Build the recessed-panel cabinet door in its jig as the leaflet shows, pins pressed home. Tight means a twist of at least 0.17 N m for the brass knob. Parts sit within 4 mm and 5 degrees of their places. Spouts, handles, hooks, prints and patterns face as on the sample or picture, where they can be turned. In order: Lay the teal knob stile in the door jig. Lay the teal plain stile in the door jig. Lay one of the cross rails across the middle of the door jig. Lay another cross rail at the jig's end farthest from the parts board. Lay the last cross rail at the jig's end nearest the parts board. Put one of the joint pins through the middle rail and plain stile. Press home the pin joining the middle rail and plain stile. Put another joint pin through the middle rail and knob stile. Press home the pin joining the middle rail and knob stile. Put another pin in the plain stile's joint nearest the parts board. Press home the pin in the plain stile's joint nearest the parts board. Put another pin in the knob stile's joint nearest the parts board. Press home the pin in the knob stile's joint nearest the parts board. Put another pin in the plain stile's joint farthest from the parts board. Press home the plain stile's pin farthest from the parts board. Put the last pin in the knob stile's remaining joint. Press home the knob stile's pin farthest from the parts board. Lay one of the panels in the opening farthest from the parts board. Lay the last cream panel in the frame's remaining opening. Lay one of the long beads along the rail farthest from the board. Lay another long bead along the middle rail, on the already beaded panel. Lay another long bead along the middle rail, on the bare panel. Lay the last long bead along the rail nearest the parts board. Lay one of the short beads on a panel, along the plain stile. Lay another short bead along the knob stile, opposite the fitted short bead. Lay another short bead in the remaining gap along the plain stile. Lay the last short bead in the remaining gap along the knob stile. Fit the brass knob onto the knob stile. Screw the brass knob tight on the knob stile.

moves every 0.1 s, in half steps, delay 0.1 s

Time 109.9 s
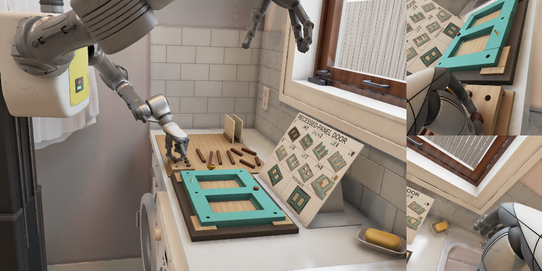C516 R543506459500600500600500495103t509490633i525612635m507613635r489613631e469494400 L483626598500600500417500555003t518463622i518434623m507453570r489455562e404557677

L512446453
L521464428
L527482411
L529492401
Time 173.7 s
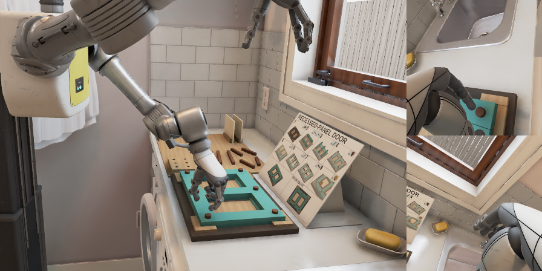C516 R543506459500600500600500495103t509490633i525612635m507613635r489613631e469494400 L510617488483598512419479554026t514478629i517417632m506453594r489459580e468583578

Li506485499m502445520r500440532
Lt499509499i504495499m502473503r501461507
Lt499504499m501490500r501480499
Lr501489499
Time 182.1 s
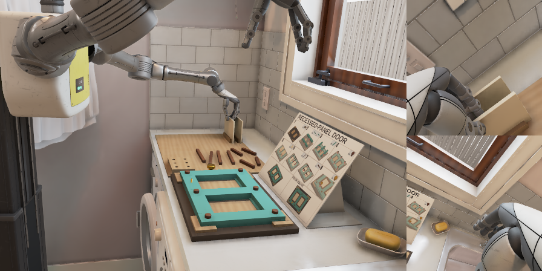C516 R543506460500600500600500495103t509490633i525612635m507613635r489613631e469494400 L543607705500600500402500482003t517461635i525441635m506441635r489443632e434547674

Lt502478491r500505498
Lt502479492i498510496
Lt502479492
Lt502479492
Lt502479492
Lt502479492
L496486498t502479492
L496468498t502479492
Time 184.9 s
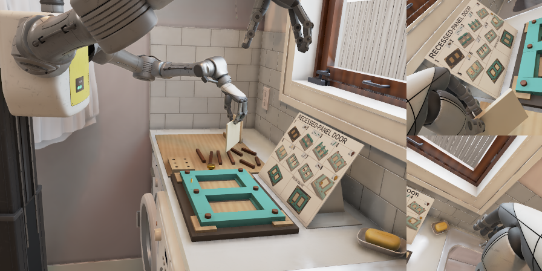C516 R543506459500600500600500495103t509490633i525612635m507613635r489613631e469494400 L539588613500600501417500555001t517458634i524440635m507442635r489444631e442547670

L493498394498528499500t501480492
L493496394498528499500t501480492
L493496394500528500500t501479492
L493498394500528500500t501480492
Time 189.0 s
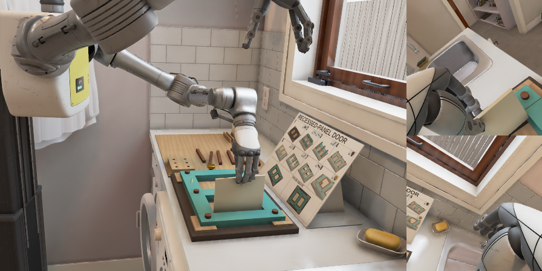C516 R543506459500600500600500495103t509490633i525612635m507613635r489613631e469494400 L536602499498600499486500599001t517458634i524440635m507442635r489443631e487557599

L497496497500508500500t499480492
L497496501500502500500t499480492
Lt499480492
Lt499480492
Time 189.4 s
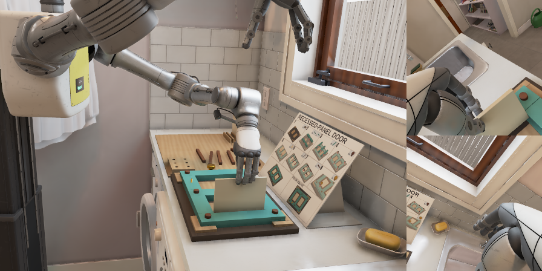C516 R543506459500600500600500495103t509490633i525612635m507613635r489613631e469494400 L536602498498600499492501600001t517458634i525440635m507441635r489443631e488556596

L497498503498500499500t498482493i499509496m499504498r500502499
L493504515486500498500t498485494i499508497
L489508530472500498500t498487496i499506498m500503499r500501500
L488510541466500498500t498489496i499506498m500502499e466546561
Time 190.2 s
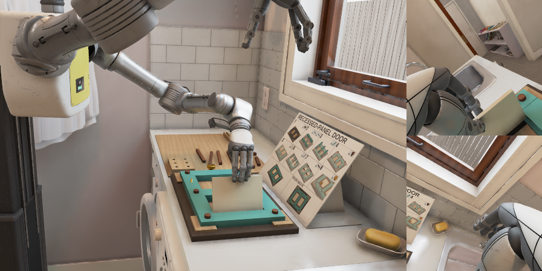C516 R543506459500600500600500495103t509490633i525612635m507613635r489613631e469494400 L534604507501595468492532594002t517459634i525439635m506441635r489443632e478568612

L490522542483500499500t498492498
L488526541491500500500t498492498i500504499
L489528539t498492497
L490532533t498491497
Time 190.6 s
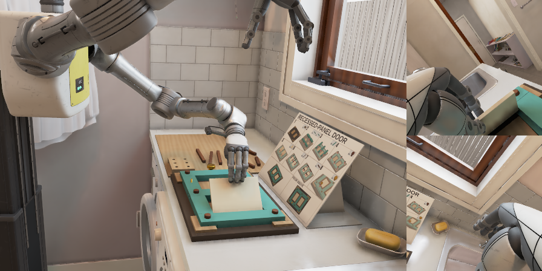C516 R543506459500600500600500495103t509490633i525612635m507613635r489613631e469494400 L532609515502591458492542590003t517460635i525440635m506441635r489443632e470575620

L492532527t498491497
L493532521501500498500t499490497
L494530517t499489496i499502499
L494526513t499488497i500501500r500501499
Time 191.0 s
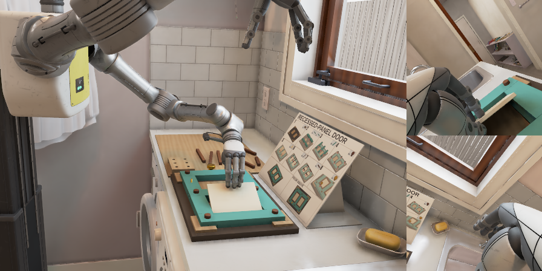C516 R543506459500600500600500495103t509490633i525612635m507613635r489613631e469494400 L531616520503590457493543590007t516464636i525441635m506440636r489444632e466578623

L496520509t499487496
L496514505t499486496
L497512503t500485496
L497510503509500500500t500485496r500499500
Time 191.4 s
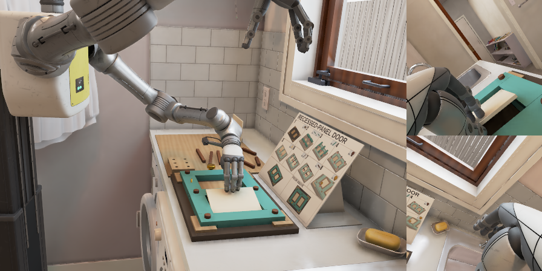C516 R543506459500600500600500495103t509490633i525612635m507613635r489613631e469494400 L530620522503590457493543590010t516466636i525441635m506438636r489445631e464579623

L497506501513500501500t500485496i500500499
L498504499511500500500t500485496
L498504499t500485496
Lt500486496i500501500
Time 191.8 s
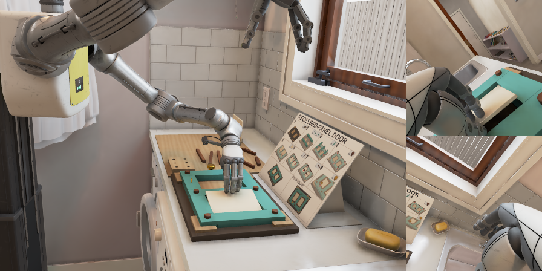C516 R543506459500600500600500495103t509490633i525612635m507613635r489613631e469494400 L530621522503593462492538592010t516465636i525440635m506437637r489444631e465578623

Lt500486496
Lt500490497m500505498
Lt500498500i499500500m500501500
L499500493t500502500i500499499m500499500
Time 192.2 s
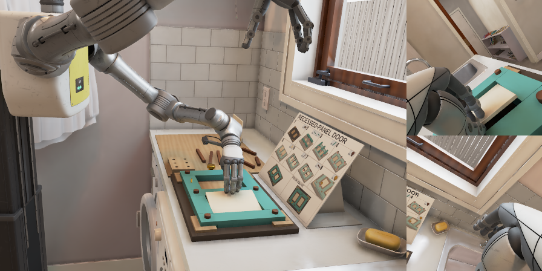C516 R543506459500600500600500495103t509490633i525612635m507613635r489613631e469494400 L530621523503593463492537593007t516462635i525441635m506437637r489444631e465578624

L499498493t500503501i500498500m500498501r500499500
Lm500497500r500498500
L499500497t500502500i500498500m500497500r500498500
L497500501t499504500i500496500m500496500r500496500
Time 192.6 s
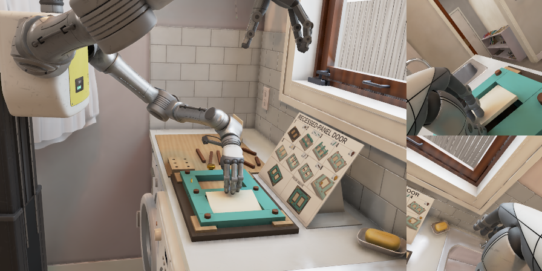C516 R543506459500600500600500495103t509490633i525612635m507613635r489613631e469494400 L530621522503593463492537593012t516465636i525439635m506435637r489443631e465578623

L496502505t499505499i500495500m500496499r500493500
L498500505t500504499i500496501m500498499r500492501
Lt500503499m500500499
L497498503
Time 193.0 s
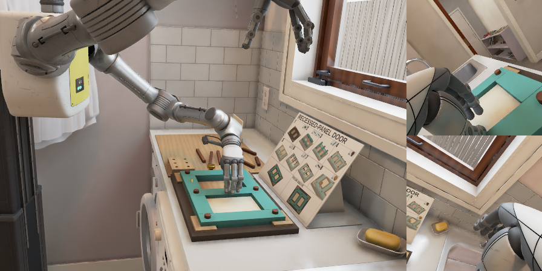C516 R543506459500600500600500495103t509490633i525612635m507613635r489613631e469494400 L530621523503593463493537593017t516466634i525434635m506432636r489435631e465578624

Lm500501499r500499500
Lt500501500r500499500
L498496504
L498484505t500500501
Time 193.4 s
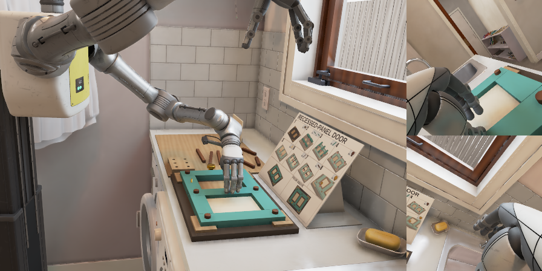C516 R543506459500600500600500495103t509490633i525612635m507613635r489613631e469494400 L530621523503593463493537593017t516467634i525434635m506433635r489433631e465578624

L496468509t500499500
L498448514t500498500
L499432522
L503422543
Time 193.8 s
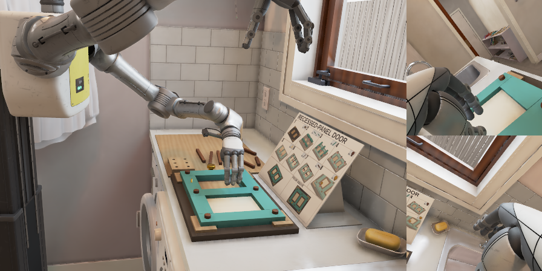C516 R543506459500600500600500495103t509490633i525612635m507613635r489613631e469494400 L530613525503593463493537593017t516466634i525434635m506433635r489433631e465576627

L505420566e507454552
L507428582499496502500m500501500
L507442591501488503500
L508464600504480502500
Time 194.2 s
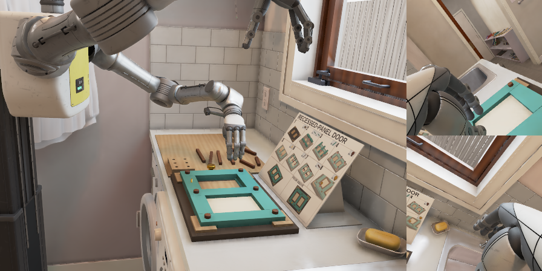C516 R543506459500600500600500495103t509490633i525612635m507613635r489613631e469494400 L532597540504593463490537592016t516466634i525434635m506433635r489433631e465567638

L510484605506474501500
L511494608506472501500
L511500608507470503500
L511500608507470503500
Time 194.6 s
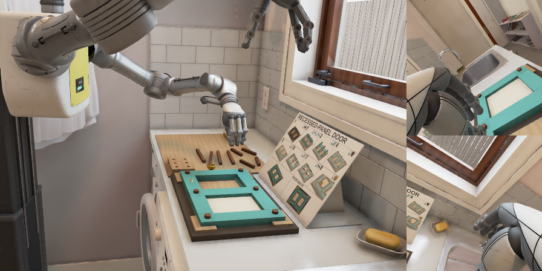C516 R543506459500600500600500495103t509490633i525612635m507613635r489613631e469494400 L535594563510594469471533590016t516466634i525434635m506434635r489433631e456562652

L510498605507470503500
L509498607507468503500
L509500607507468503500
L512498606505470502500
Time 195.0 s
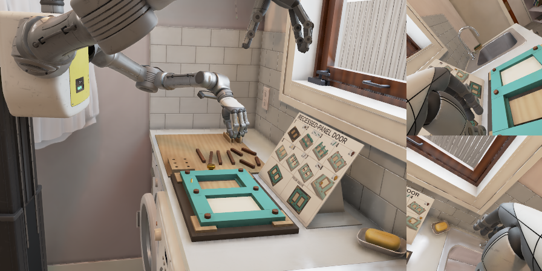C516 R543506459500600500600500495103t509490633i525612635m507613635r489613631e469494400 L538594587514596476450527582016t516466634i525434635m506434635r489433631e445558663

L512498606505470502500
L512500606506468505500
L512498604506468505500
L512498604506470505500
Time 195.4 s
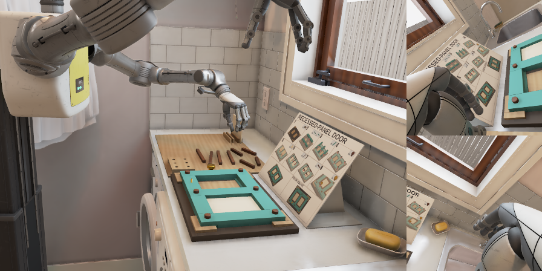C516 R543506459500600500600500495103t509490633i525612635m507613635r489613631e469494400 L541594611515598484431522569016t516466634i525434635m506434635r489433631e437553671

L510498605506470505500
L510498605506468505500
L512498606505468504500
L513498607504468506500
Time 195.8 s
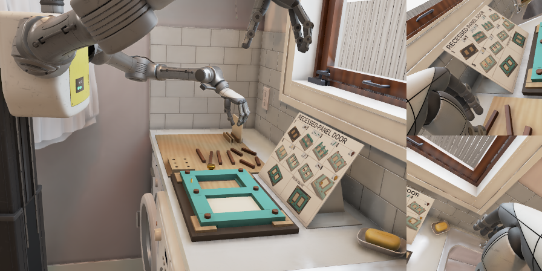C516 R543506459500600500600500495103t509490633i525612635m507613635r489613631e469494400 L544594634514599491416517551016t516466634i525434635m506434635r489433631e431548675

L512498604504470506500
L512498604504470506500e507482503
L512498606504468506500
L512498604504468506500
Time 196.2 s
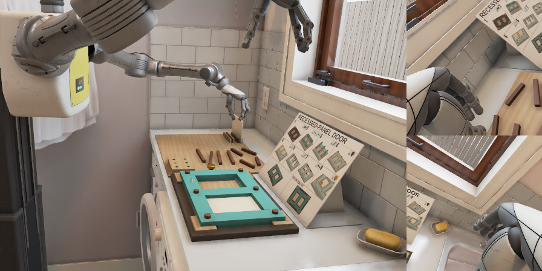C516 R543506460500600500600500495103t509490633i525612635m507613635r489613631e469494400 L547594658510599495405511531016t516466634i525434635m506434635r489433631e430545676

L512498604504468506500
L512498604504470506500
L514498605503470508500
L514498605503468508500
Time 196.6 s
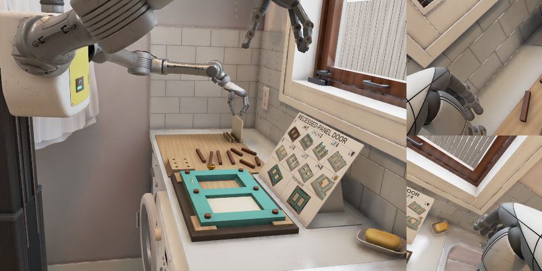C516 R543506460500600500600500495103t509490633i525612635m507613635r489613631e469494400 L550594682506600499400506508016t516466634i525434635m506434635r489433631e433542676

L514498601502470505500
L511500588502474505500
L507506571502478505500
L505516542503486503500
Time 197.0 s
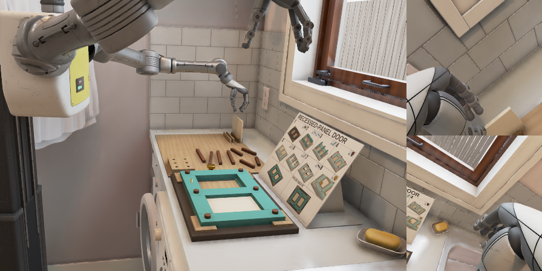C516 R543506460500600500600500495103t509490633i525612635m507613635r489613631e469494400 L552595704501600499401500486016t516466634i525434635m506434635r489433631e443541672

L501522512
L498514499
L497504497
hold
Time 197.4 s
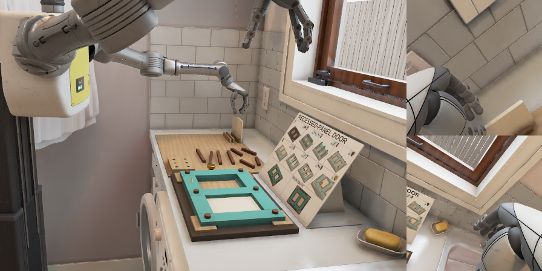C516 R543506460500600500600500495103t509490633i525612635m507613635r489613631e469494400 L553599708500600500402500482016t516466634i525434635m506434635r489433631e447542669

hold
hold
hold
L498496495
L497496492
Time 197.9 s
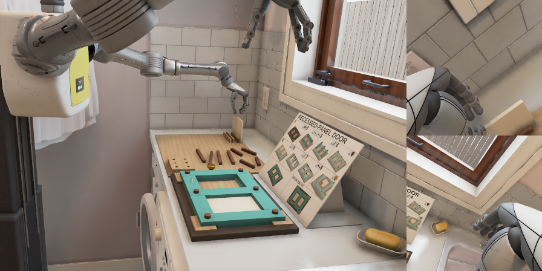C516 R543506460500600500600500495103t509490633i525612635m507613635r489613631e469494400 L553599708500600500402500482016t516466634i525434635m506434635r489433631e447542669

hold
hold
hold
L499508497t500499500i500502500m500502500r500502500
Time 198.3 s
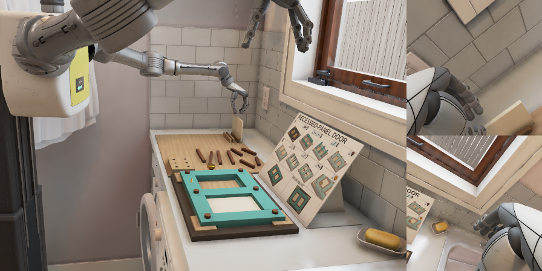C516 R543506460500600500600500495103t509490633i525612635m507613635r489613631e469494400 L553599707500600500402500482016t516466634i525434635m506434635r489433631e447542669

L499520497i500501500m501500500
L497528497t500494499i499503499m500501500
L496528498t500498500i500501500
L497524497501500498500t500497500i500502500m500501500
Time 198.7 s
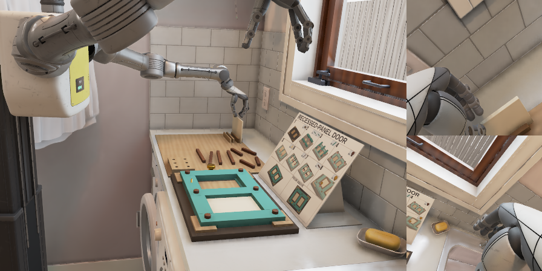C516 R543506460500600500600500495103t509490633i525612635m507613635r489613631e469494400 L553604707500600500402500482011t516463634i524436635m506435635r489435631e448544668

L497518497t500502501i500499501
hold
Li500499500
hold
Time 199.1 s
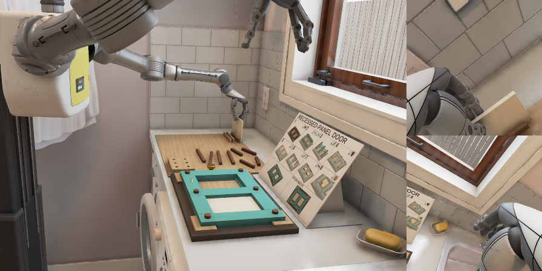C516 R543506460500600500600500495103t509490633i525612635m507613635r489613631e469494400 L553607707500600500402500482012t516464634i524436636m507435635r489435631e448546667

hold
L496498498
Lt500498500i500501500m500501500r500502500
Lt501495500i500504500m500504500r500505500
Lm500504500r500505500
Lt501495500i500505500m500505500r500505500
Lt501495500i500505500m500505500r500505500
